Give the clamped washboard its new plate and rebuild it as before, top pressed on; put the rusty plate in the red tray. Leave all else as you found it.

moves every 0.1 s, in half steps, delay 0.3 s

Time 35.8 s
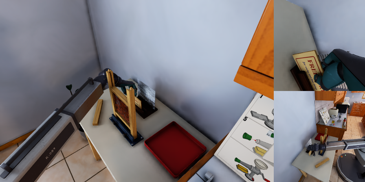C540 R483678451536587467566501575001t515540621i520558622m504555623r487556619l473555607e440634421

hold
hold
hold
Rt499506498i500496499m500497499
R501498499t501500500i500499500m500499500
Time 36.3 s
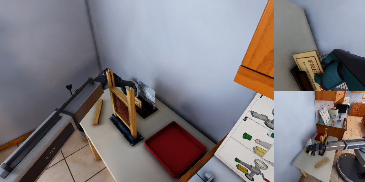C540 R483678451536587467566501575001t514541621i520558622m504556623r487556619l473555607e440634422

Rt500499500i500501500m500501500r500501500l500501500
hold
Rt499499500i500501500m500501500r500502500l500502500
R501498501i500501500m500502500r500502500l500502500
R501482501t499495499i500505500m500505499r500506500l500504500
R501466499t500490500i500511501m500510500r500509501l500508500
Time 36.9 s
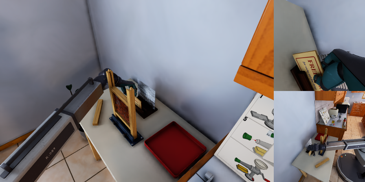C540 R483678451536587467566501575005t515539622i520559622m504557624r487557619l473556607e440634421

R501450499t500487500i500515501m500512500r500512501l500514500
R500438500t501487501i500515501m500512500r500512500l500514500
R494422497501500501500t501488500i500514500m500511499r500512500l500514499
R488410492503502503500t501488500i500513500m500511499r500511500l500513498
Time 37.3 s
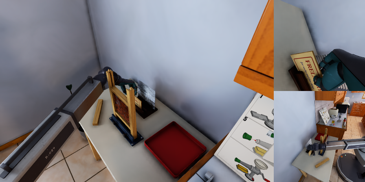C540 R483674451536587467566501575015t514534621i520565622m504562623r487563619l473561608e440631422

R488404483504504504500t500489500i500510500m500510500r500510500l499511498
R494404475506504506500t500493500
R508406463507506507500i500501500
R520410453510510510500i500498500
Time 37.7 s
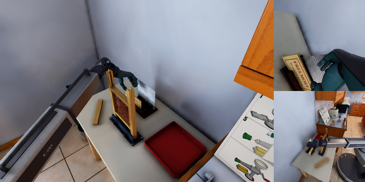C540 R481657450535588468566501575047t515519622i521584623m504577623r487578619l473579607e439616421

R526420441514512511500
R525428430517512514500i500497500
R516442416519514515500
R502458408520516517500i500497500
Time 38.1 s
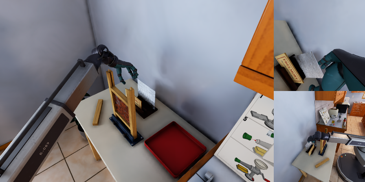C540 R482637443528592472570500572059t515512622i521588623m504584623r487584619l472585605e441598413

R486474404522518518500
R474486403520518519500
R467494410517514517500
R466502420514512514500
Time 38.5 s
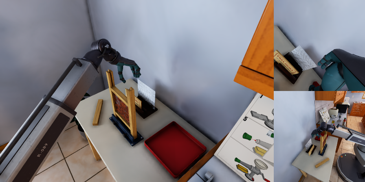C540 R484624426516597484577498564058t515512622i521585623m504584623r487584619l472586605e446586393

R472504440510508510500
R482504464506506506500
R493502485
R500502497499500501500
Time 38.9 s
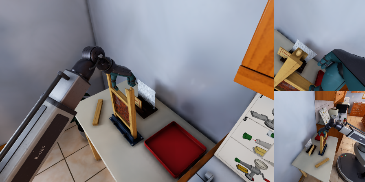C540 R476623406503600498583499555057t515512622i520583623m504584623r487584619l472586605e442585371

R503502500
hold
R501504501t500501500i501498500m500498500r500498500l500498500
R501518501t500504500i501494500m500495500r500495500l500495501
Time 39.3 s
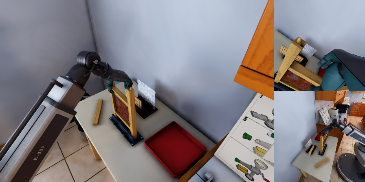C540 R473623402500600501585500553057t515512622i520583623m504584623r487584619l472586605e440586366

R503534500i500494500m500495500r500495500l500497501
R504540501t500504500i500494500m500495500r500495500l500501500
R504534501i500495500m500494500r500495500l500499500
R501520501t500502500i500495500m500494500r500495500l500496501
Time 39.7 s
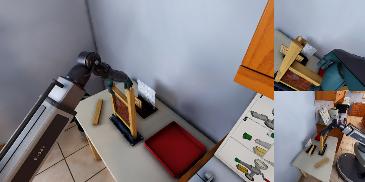C540 R473624402500600500585500553056t515512622i521582623m504583623r487583619l472584606e440587366

Rt500502500i500495500m500494500r500495500l500497501
Rt500503500i500496500m500494500r500495500
R503500500t500503500i500496500m500494500r500495500l500497501
Rt500504500i500496500m500494500r500495500l500495501
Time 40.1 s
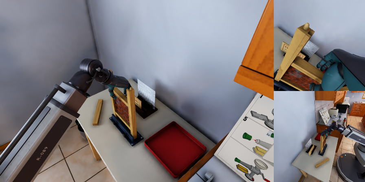C540 R474632402500600500585500553043t515517622i521574623m504574623r487575619l472581606e440593366

Rt500505500i500496500m500494500r500495500l500495501
Rt500505500i500495500m500499499r501500500l500494500
Rt499505500i500495500m500500499r500501500l500495500
Rt499505500i500495499l500495500
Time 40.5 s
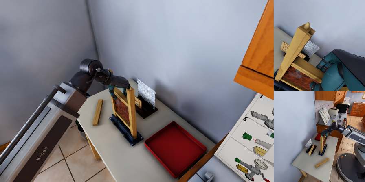C540 R474632402500600500585500553033t515520622i521569623m504568623r487570619l472577607e440593366

Rt500505500i500499500l500494500
Rt500505500l500494500
Rt500501500i500498500r500499500l500494500
Rt501509497i499492498m500496499r500498500
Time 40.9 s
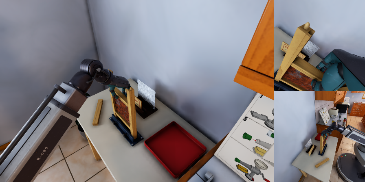C540 R474632402500600500585500553026t515526622i521565623m504568623r488570620l472570608e440593366

Rt502518493i499487497m500493498r500497499
R501498499t503523491i499485496m500492497r500496499
R501484499
R501466501i500484496m500492497l500499500
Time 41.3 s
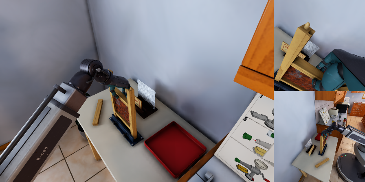C540 R474632402500600500585500553024t515528622i521566623m504568623r487570620l472563608e440593366

R501446501
R503430500t503522491
R503418500
R503416500
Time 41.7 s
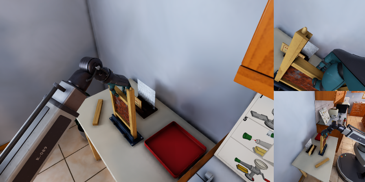C540 R474628402500600500585500553021t515530622i521565623m504567623r487569619l472562608e440590366

R501422501
R501430501
R503448500
R503464500
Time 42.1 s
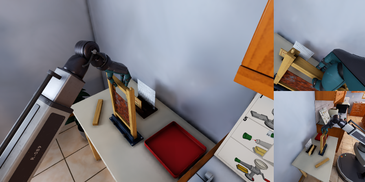C540 R474611402500600500585500553021t515530622i522564623m504567623r487569619l472562608e441576367

R503484500
hold
hold
hold
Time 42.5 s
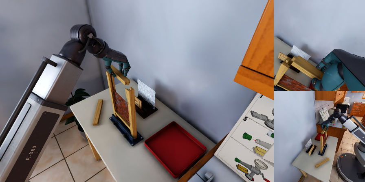C540 R474599402500600500585500553021t516530621i522565623m504567623r487568619l472562608e442565368

Rt501522492i498484496
R506496511
R512490528
R514488552
R517494577
